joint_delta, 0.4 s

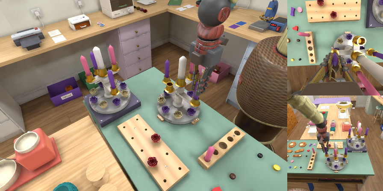R joints -37 7 35 99 0 40 -14, 431 307 202, 0 0 -100, 78 -63 0, 18. Torso joints 279. Camera 468 812 639, 25 -67 -70, -96 -28 -7

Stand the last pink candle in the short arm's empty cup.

R501496505506501487498512
